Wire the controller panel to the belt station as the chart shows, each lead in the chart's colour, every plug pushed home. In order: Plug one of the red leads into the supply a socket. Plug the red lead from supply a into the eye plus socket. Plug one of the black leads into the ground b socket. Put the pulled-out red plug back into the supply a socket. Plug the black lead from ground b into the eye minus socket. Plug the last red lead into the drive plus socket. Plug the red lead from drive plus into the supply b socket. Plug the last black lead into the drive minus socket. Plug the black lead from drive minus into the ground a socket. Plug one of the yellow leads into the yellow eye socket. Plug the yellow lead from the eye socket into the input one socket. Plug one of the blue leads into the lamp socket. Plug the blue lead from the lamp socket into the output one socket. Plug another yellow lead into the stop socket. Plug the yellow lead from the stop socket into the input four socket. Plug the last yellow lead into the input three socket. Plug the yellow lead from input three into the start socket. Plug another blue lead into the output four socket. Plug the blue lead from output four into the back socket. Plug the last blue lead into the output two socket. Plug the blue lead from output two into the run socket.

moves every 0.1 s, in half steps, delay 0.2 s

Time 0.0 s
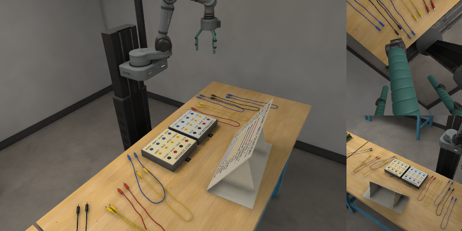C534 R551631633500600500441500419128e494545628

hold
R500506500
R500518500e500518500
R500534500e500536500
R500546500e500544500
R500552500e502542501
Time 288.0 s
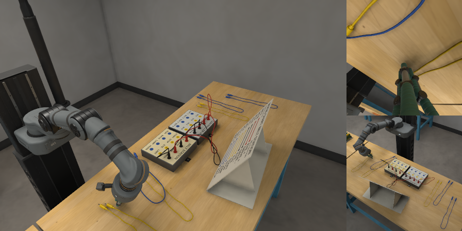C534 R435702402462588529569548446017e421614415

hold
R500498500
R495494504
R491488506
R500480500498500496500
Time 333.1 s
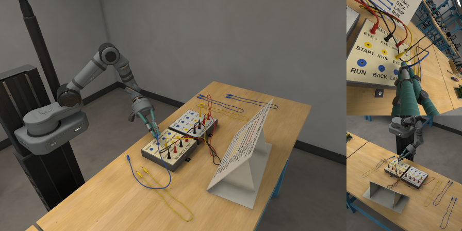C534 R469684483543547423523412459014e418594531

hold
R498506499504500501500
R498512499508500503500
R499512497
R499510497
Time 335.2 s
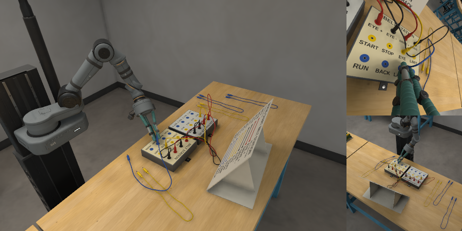C534 R468689483535571439534429438014e415586521

R500504500523500515500
R500512500513500506500
R499518502498500499500
R501522503
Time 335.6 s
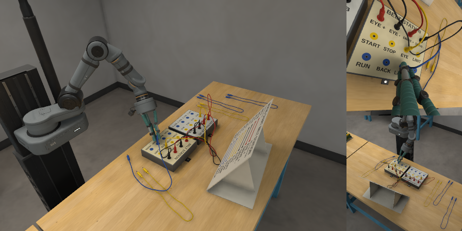C534 R469688483528584453541446427014e413580510

R499522502499500502500
R501516498
R501514498505500503500
R501508498
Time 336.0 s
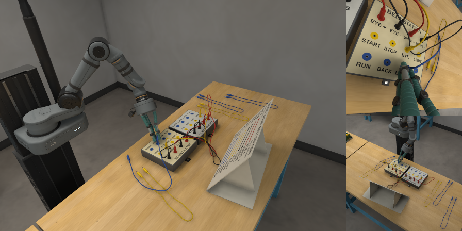C534 R469690483529582450539442429014e414582512

R500500500
R500498500
R500496500
hold
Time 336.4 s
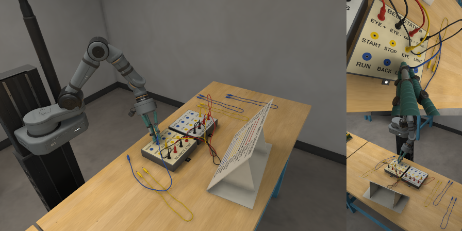C534 R469690483528583452540445427014e414581511

hold
hold
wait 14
R500496500498500499510
hold
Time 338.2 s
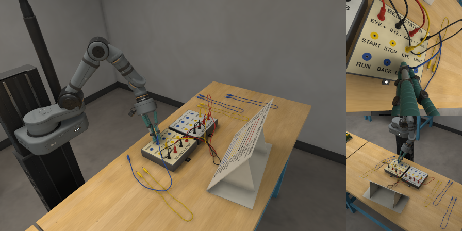C534 R469689483527584452540445427014e414581511

hold
hold
hold
R496494502
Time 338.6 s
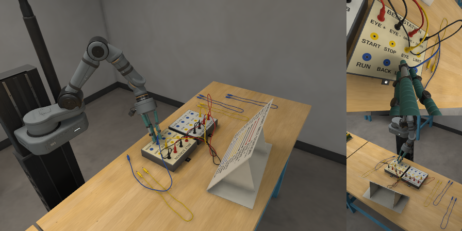C534 R469689483528583452540444427024e413581511

R494482506
R493466510
R491454513
R485442512505500503500
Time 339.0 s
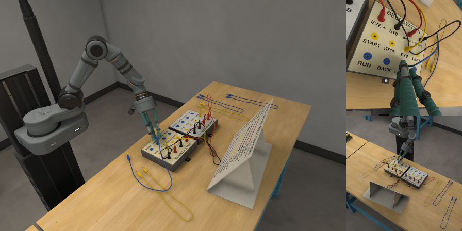C534 R468685484528583452540444427024e410578511

R478432507510500507500
R471418498517500511500e436464466
R462412489523502515500
R454426475528502516500
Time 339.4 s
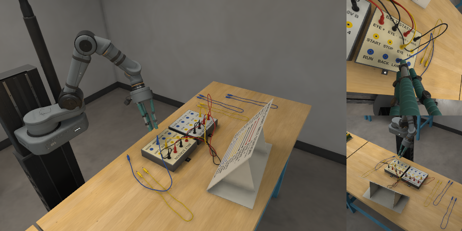C534 R463670486524587458543451424024e398571507

R452446457530502517500
R447468435528502519500
R443488422528500519500
R444506418528500519500
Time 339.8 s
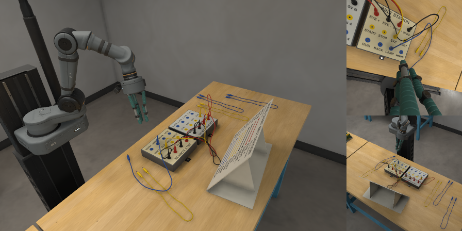C534 R454657479515596475546471416024e389567497

R450522422528502519500
R467548440530502517500
R484574459530502517500
R495590468527502517500
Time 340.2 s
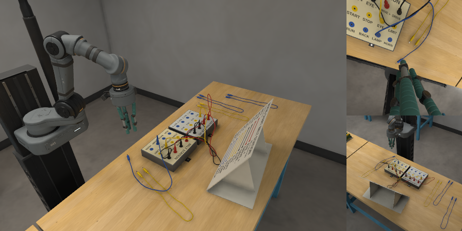C534 R442662462501600500548499412024e389566478

R499598473528502516500
R501598477527502513500
R501590477524502511500
R502568482518500509500
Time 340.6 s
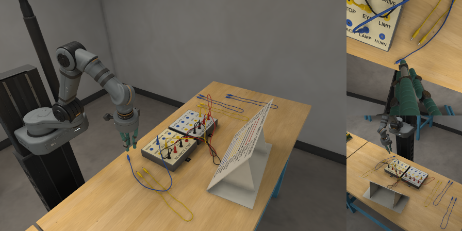C534 R442680456490598519546522414024e403572464

R500546488511500505500
R501522496504500501500
hold
hold
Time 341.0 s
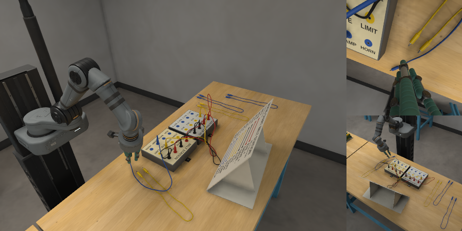C534 R442693453483594531544535417024e416583450

hold
hold
R495504508503504502500
R489508517505506503500
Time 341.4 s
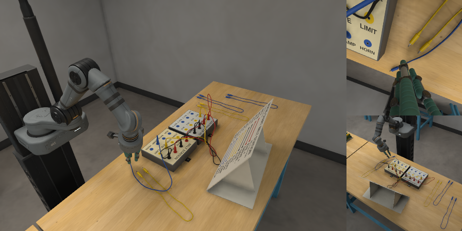C534 R442693453484594531544535417024e417583450

R484512525507508504500
R482516531509508504500
R478516534511510505500
R478516534511510505500
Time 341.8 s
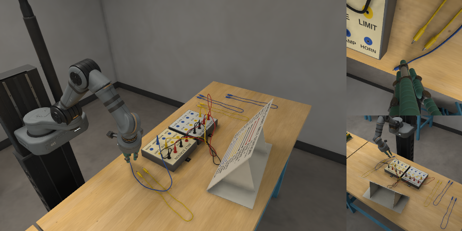C534 R439696458483592536539540417024e417583450

R481518528509508504500
R485518523507506504500
R490518515503504502500
R497518508
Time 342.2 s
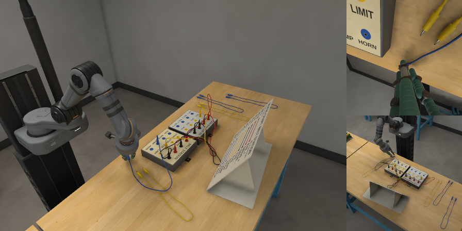C534 R434700465482588544531548418024e419586448

R499514502
R500508500
R500506500
hold
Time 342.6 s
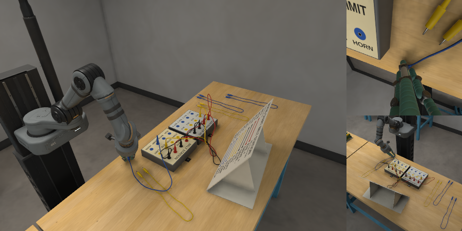C534 R434702466483588545531548418024e420587448

hold
R500506500500500500476
hold
hold
hold
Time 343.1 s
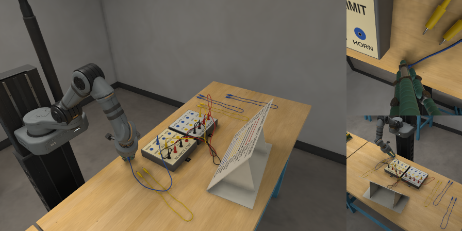C534 R434702466483588545531548418021e420587448

hold
hold
hold
hold
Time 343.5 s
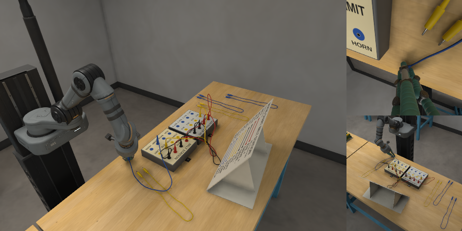C534 R434703466483588545531548418015e420588447

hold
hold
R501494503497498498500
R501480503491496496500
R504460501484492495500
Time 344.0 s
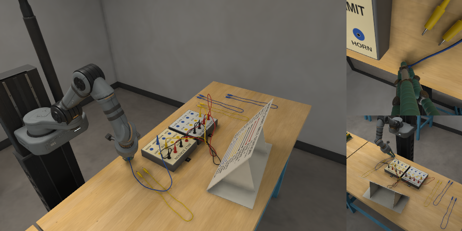C534 R434702466483588544531547418014e420587448

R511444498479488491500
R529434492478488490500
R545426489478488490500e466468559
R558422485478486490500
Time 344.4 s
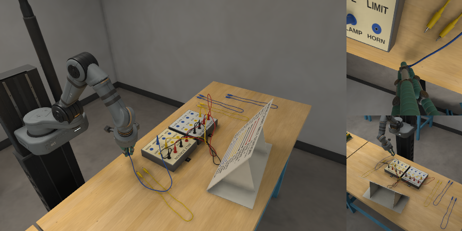C534 R437691465487595530540532414015e411577459

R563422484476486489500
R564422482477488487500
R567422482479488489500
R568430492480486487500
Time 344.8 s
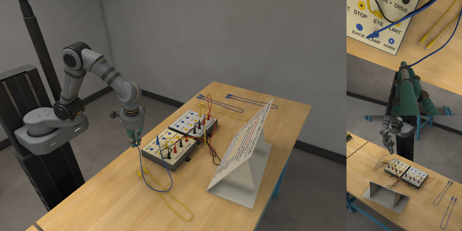C534 R450674462493599512550514415015e406572469

R571444508478486486500
R577464531478488483500
R583480552478488483500
R582490565479486484500
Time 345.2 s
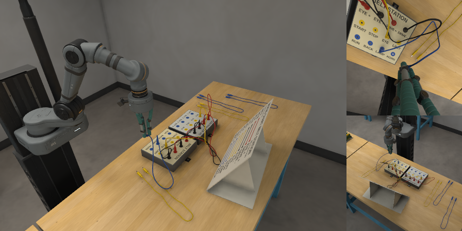C534 R463662462501600498558497419014e406572473

R580494571480486482500
R573498574480488480500
R566498581480486480500
R565500588481486481500
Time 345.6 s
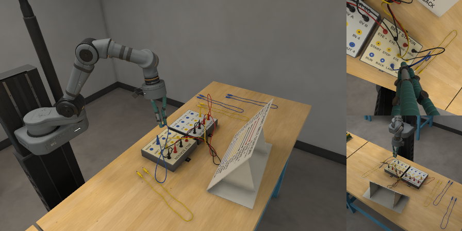C534 R481660476514598483564478427014e412575486

R565502588483486479500
R563504586483486479500
R560502587483486479500
R559504589484486477500
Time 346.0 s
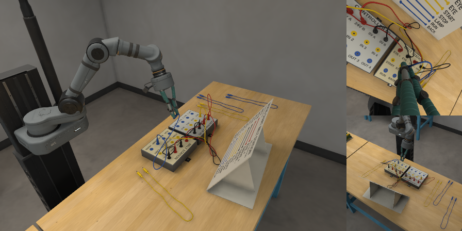C534 R497660497532590471567457439014e417581504

R556506589484486477500
R543510592485486479500
R530516596485486479500
R517522602485486476500
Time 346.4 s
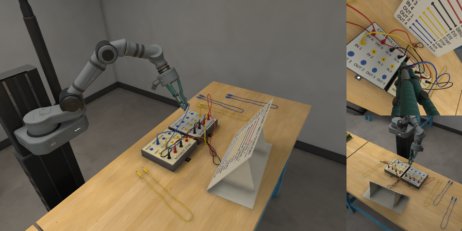C534 R508661516548580464564440452014e420588519

R509526604485486476500
R506530601486486477500e483540582
R505532591488488478500e487546575
R505546570486488477500
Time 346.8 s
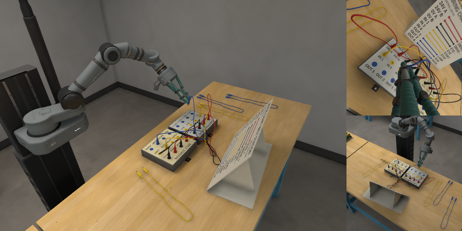C534 R511666536563568462558427464014e419594531

R507560540488488478500
R511566512490488482500
R513562494494490487500
R513544487497494493500
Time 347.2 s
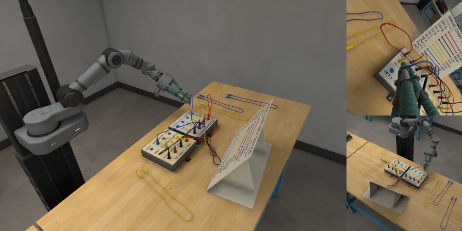C534 R513678549577552462546414477014e418607546

R512524489499498497500
R507510493
hold
hold
